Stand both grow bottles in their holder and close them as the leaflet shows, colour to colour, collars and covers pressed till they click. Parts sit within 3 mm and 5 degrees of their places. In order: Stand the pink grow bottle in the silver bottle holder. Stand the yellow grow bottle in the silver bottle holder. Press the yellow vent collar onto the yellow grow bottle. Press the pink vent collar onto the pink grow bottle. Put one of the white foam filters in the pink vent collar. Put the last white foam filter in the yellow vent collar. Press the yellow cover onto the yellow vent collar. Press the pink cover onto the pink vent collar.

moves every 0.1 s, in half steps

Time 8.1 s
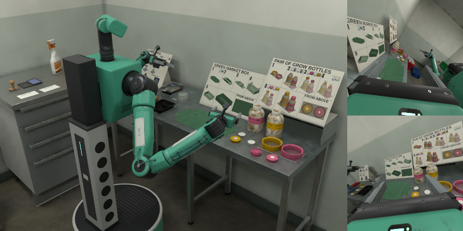C526 R559675619540506592591512460110e460722570 L487669786573507432440460431110e374718799

R497498500 L497498500
B500497500
B499490500
B497481500
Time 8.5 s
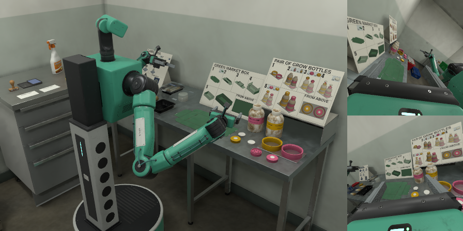C526 R561675618540506592591512460110e461722569 L489669785573507432440459431110e376718798

B495472500
B494463500
B493455500
B493448500
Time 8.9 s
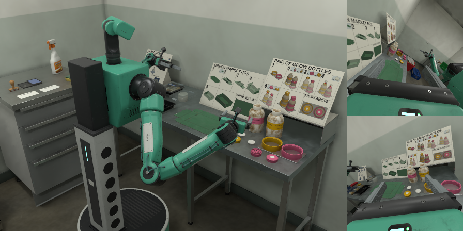C526 R572675603540506592591512460110e471722556 L500669770573507432440460431110e385718785

B492443500
B491438500
B490434500
B490433500
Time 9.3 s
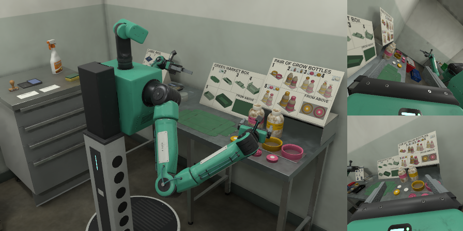C526 R590675581540506592591512460110e488722535 L518669748573507432440460431110e403718764

B490433500
B490434500
B491437500
B491440500
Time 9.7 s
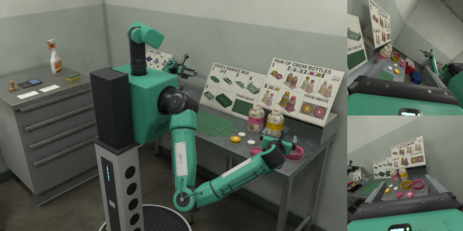C526 R608675559540506592591512460110e506722513 L536669726573507432440460431110e421718742

B492445500
B493452500
B494459500
B495467500
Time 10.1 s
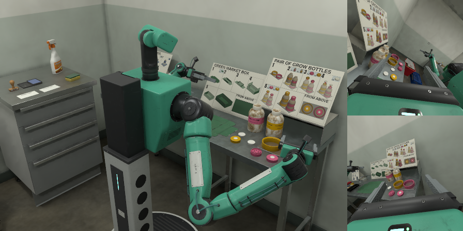C526 R621676543540506592591512460110e520722496 L549669710573507432440460431110e435718725

B496476500
B498486500
B499495499
B500499491
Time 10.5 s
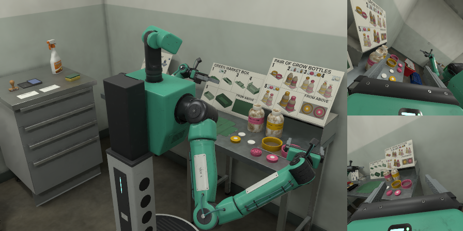C526 R624675538540506591591512460110e524722490 L553669706573507432440459431110e439718719

B500500478
B500500464
B500500452
B500500442
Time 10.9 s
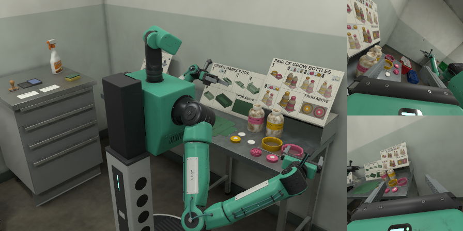C526 R617675519551506586585512449110e514722484 L566669694564507424432460439110e453718721

B500501434
B500501429
B500500429
B500500430
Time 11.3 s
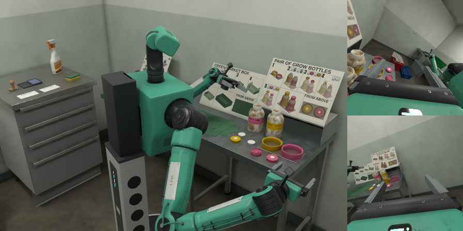C526 R598675489568506573572512432110e491722476 L586669670546507412420460455110e480718721

B500500435
B500500443
B500500454
B500500467
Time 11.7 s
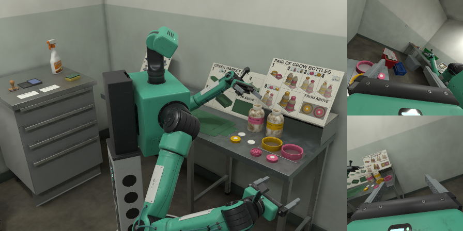C526 R580675468579506561560512421110e471722474 L597669650532507405414460468110e503718716

B500500482
hold
hold
hold
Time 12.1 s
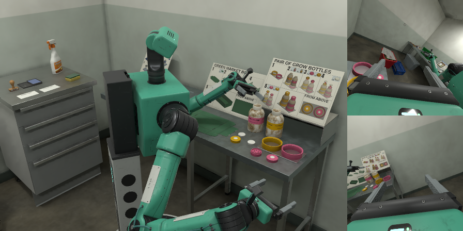C526 R578675466580506560559512420110e467722473 L598669647530507405414460470110e507718715

hold
L502504509505496503500
L505512519511492507500
L510518528516488510500
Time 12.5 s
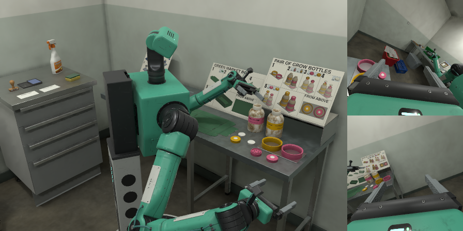C526 R578675466580506560559512420110e467722473 L599671650533514407416458464110e506716717

L514524535523484515500
L515524537527480517500
L514522535528480516486
L514522535528480516500
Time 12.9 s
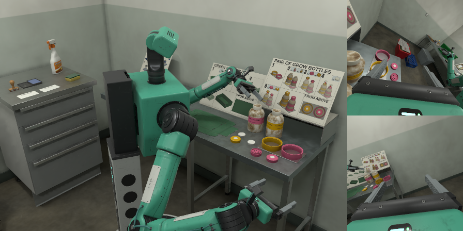C526 R578675466580506560559512420110e467722473 L603676657543536417428458444096e505708725

L514522535527480517481
L512522534527480517500
L509520534527480517489
L509518534527480517500
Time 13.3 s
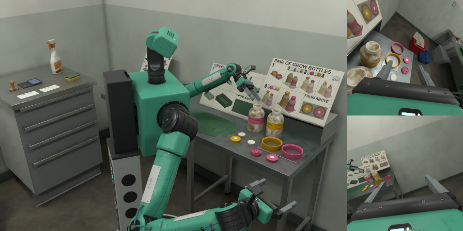C526 R578675466580506560559512420110e467722473 L606681665548557434444463426070e506699731

L509518534528480516500
L509520534528480516500
L508520535527480517500
L508518538527480517500
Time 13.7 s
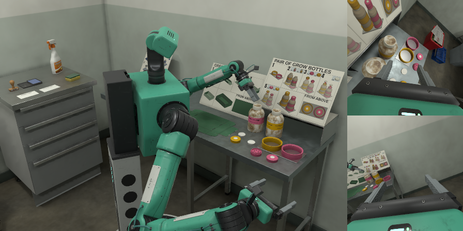C526 R578675466580506560559512420110e467722473 L609686672549575455460473412070e509691733

L508518538527480517503
L508518538527480517500
L509518539530480517495
L510518541528480516500
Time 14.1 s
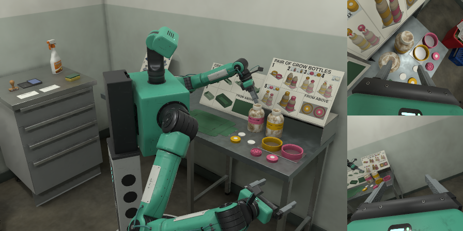C526 R578675466580506560559512420110e467722473 L611690681543588479477489403068e514685733

L509520542525480515500
L509520542520486512500
L509516536515492509500
L505508522507496505500
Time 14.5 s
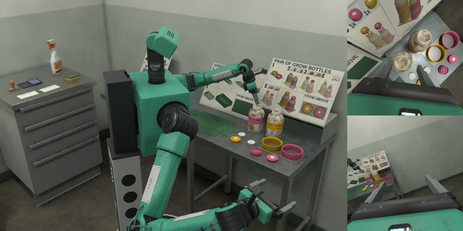C526 R578675466580506560559512420110e467722473 L614694689537593495486500401068e518681732

hold
hold
hold
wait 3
L496498501
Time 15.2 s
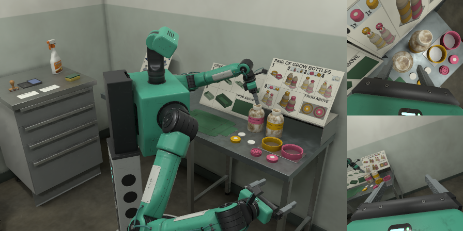C526 R578675466580506560559512420110e467722473 L614695689537593495487500401068e518680732

hold
hold
L497498500
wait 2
L498506504
L501516507
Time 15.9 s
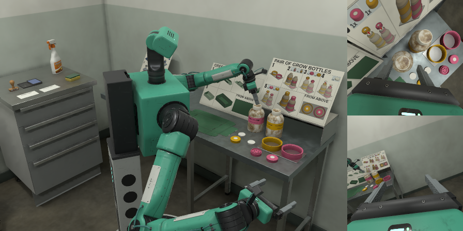C526 R578675466580506560559512420110e467722473 L613695689537593495487500401068e518681732

L504528507
L505534506
L504534505
L504530502
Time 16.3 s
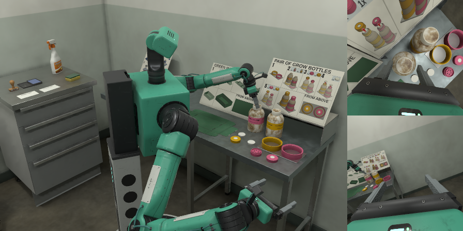C526 R578675466580506560559512420110e467722473 L615702690536593495487500401068e517684732

L501520502
L500510500
L498504501
hold
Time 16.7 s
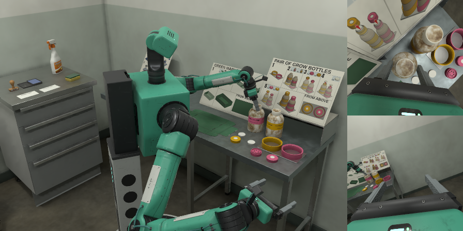C526 R578675466580506560559512420110e467722473 L616706690537593495487500401068e516685732

hold
L497498500500500500466
hold
L497500500
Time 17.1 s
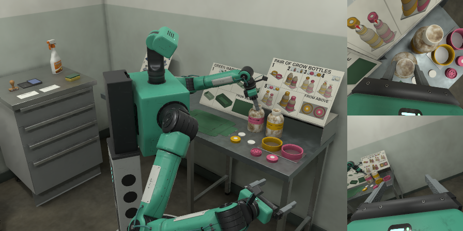C526 R578675466580506560559512420110e467722473 L616706691536593495487500401049e516685732

hold
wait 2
L496486498
L495472494e507496496
L488452479e513492494
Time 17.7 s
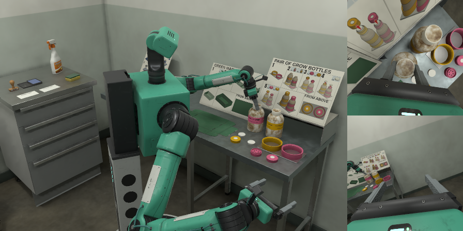C526 R578675467580506560559512420110e467722473 L615704690536593495487500401049e517685732

L478438461
L476438437
L480446416
L491458401
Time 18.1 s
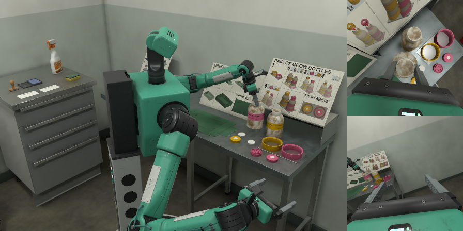C526 R578675466580506560559512420110e467722473 L611692677536593495487500401049e523681728

L505468395
L520476395
L535482401499502498500
L549486405
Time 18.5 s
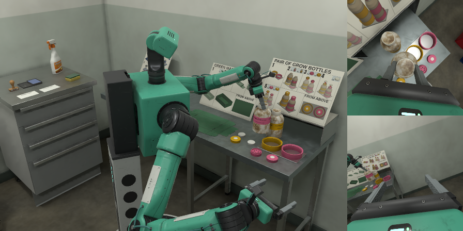C526 R578675466580506560559512420110e467722473 L616688654536593495486500401049e537679716

L559492411
L567498417
L572502420
L573504428500502497500e546484414
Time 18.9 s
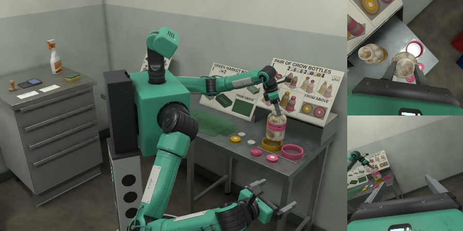C526 R578675466580506560559512420110e467722473 L631688635536593495486500401049e550674698

L569510436
L561512448
L548510461499500498500
L532508473
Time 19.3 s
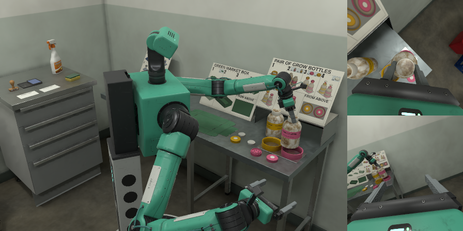C526 R578676466580506560559512420110e467722473 L645692622536593495485500401049e556671682

L519504485
L506498495
hold
hold
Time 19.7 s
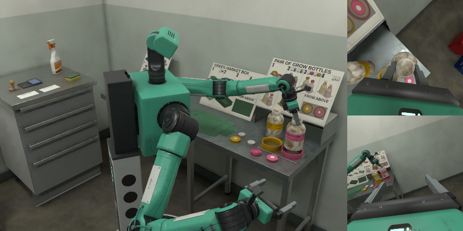C526 R578675466580506560559512420110e467722473 L648693620537593494485500401049e557670678

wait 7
L496492501
hold
hold
hold
L496504501500500500500
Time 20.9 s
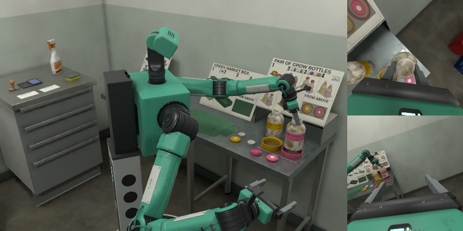C526 R578675466580506560559512420110e467722473 L648693620537593494485500401049e557670678

L494514499501500502500
L493520501
L496522501
L497526503
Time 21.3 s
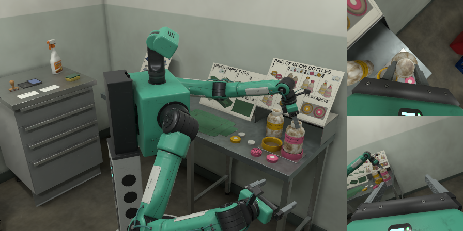C526 R578675466580506560559512420110e467722473 L647698620536593495485500401049e557673678

L496526501
L496520501
L496514501
hold
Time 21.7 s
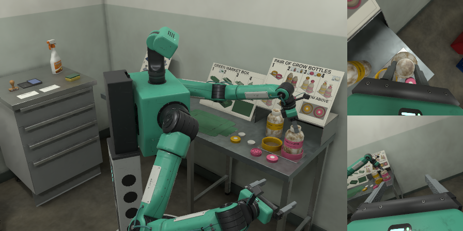C526 R578675466580506560559512420110e467722473 L647704620536593495485500401049e556676679

L497502503500500500514
L498502501498500501512
hold
L496498501
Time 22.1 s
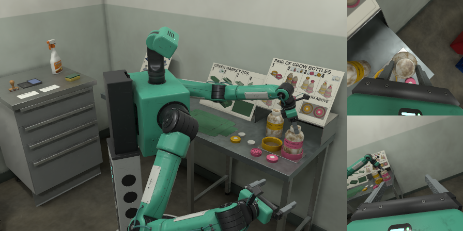C526 R578676466580506560559512420110e467722474 L647705620536593494485500401061e556676678

hold
hold
L498498501
hold
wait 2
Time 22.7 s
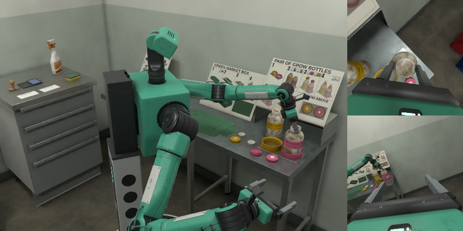C526 R578675466580506560559512420110e467722473 L647704620536593494485500401061e556676679

L493482504
L486466509
L482462522502498499500
L476466537502496499504e491498530
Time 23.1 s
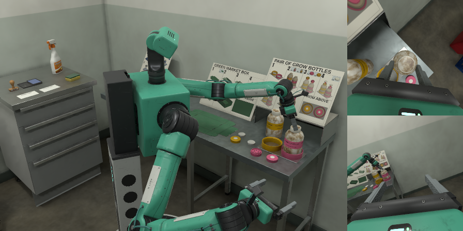C526 R578675466580506560559512420110e467722473 L645699622536593495486500401061e556674681

L474474560500494500500e484506544
L475482583500492500503
L478488596500490500500
L477490599500490500500
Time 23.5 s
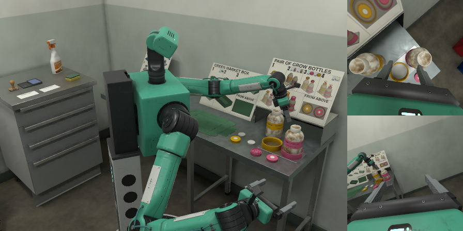C526 R578675466580506560559512420110e467722474 L640695638537593497491501400068e551675694

L480494599500490500500
L483496599499490498500
L486500599499490498500
L488502593502492499500
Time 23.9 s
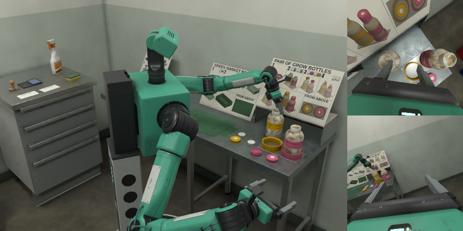C526 R578675466580506560559512420110e467722473 L637695660538593499499500400068e543676708

L490506576502494499500
L492508556e479512522
L494506531
hold
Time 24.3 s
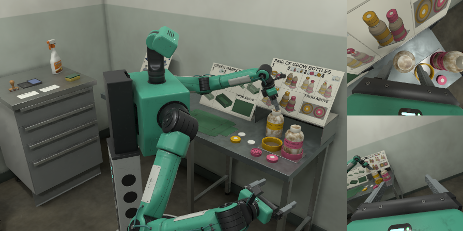C526 R578675466580506560559512420110e467722474 L635696673538592501501500400068e538678714

hold
hold
hold
L502510499
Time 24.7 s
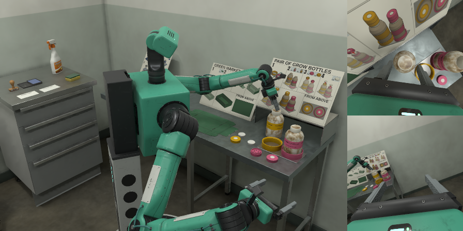C526 R578675466580506560559512420110e467722474 L636696672538592501502501400068e538678714

L506522498
L507532499
L508534501
L504530502
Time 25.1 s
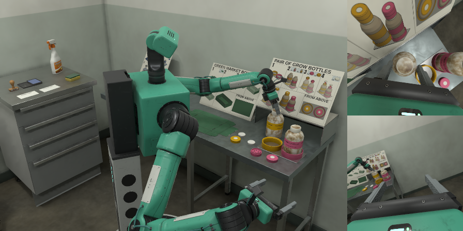C526 R578675466580506560559512420110e467722474 L638703672538592501502501400068e538681713

L500516500
L498506501
hold
hold
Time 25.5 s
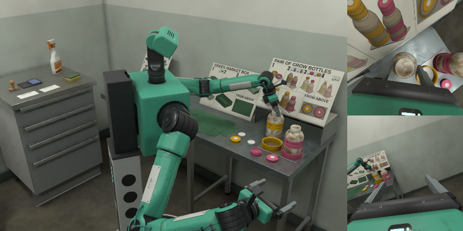C526 R578675466580506560559512420110e467722474 L638705672538592501502501400068e538682712

L497498503500500500466
hold
hold
L497500500
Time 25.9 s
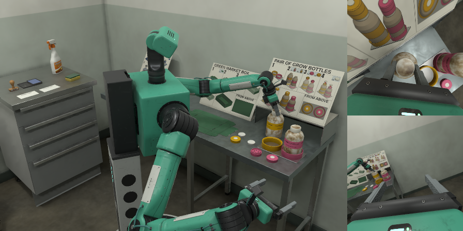C526 R578675466580506560559512420110e467722474 L638706672538592501502501400049e538682713

hold
hold
L497488500
L496476498
L496456493
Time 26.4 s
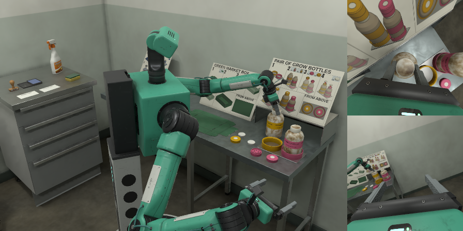C526 R578676466580506560559512420110e467722474 L638703672537593501502501400049e538681712

L492444484
L485438469499502498500
L479442452
L476458437499502498500
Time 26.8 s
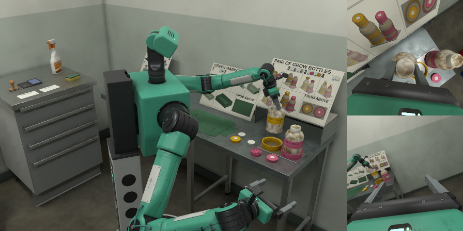C526 R578675466580506560559512420110e467722474 L635692663538593500501500400049e541676711

L472478428500504500500
L469492424
L469502427499502498500
L473506439
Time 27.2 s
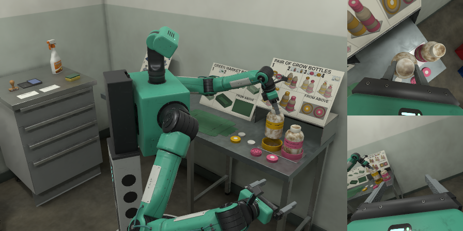C526 R578676466580506560559512420110e467722474 L629692647538593499499500400049e544677705

L479504452
L485502469
L488500479
hold
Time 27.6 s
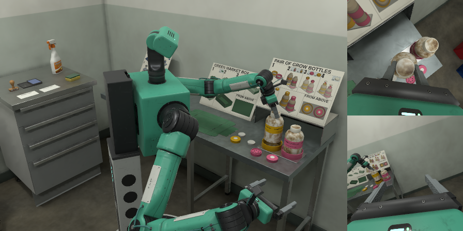C526 R578675466580506560559512420110e467722474 L627693640538593499499500400049e546678702

hold
L497494503
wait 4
L496504501
L496514501
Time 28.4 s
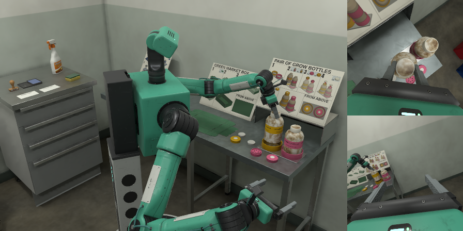C526 R578675466580506560559512420110e467722474 L627694640538593499499500400049e546679702

L496522501
L496522501e496520495
L496526501
L496526501
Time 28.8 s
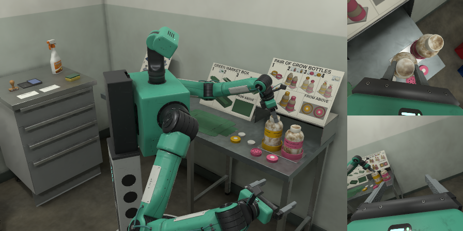C526 R578675466580506560559512420110e467722473 L626700640538593500499500400049e544683702

L496520501500500500500
L496516501
L497506500
L498504501500500500514
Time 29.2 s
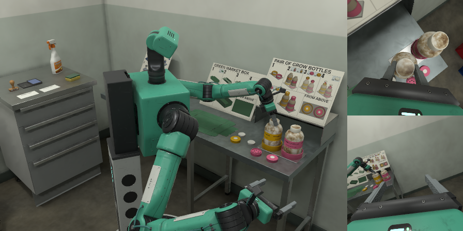C526 R578675466580506560559512420110e467722473 L626704640538593500499500400049e543685702

L498502501500500500513
hold
hold
hold
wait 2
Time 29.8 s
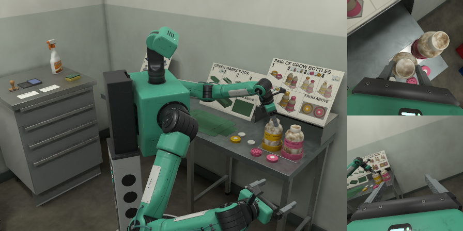C526 R578675466580506560559512420110e467722473 L627705640538593500499500400062e543685702

L489482506
L476464512
L454458530
L435462550
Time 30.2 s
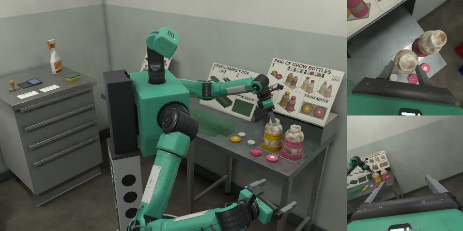C526 R578676466580506560559512420110e467722473 L622699643538592500499500400062e542683706

L424470565500498500500
L417482573501494502504e444480580
L416492577500488503500e435480582
L417496578498484501500e429490574
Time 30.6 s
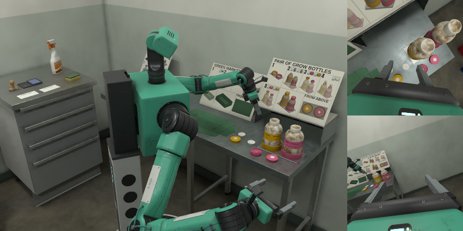C526 R578675466580506560559512420110e467722473 L605694658538592502503501400066e529681723

L418500580500482500500e422478575
L418500580501480502500e417474573
L419504582500478503500
L418508583498478501505
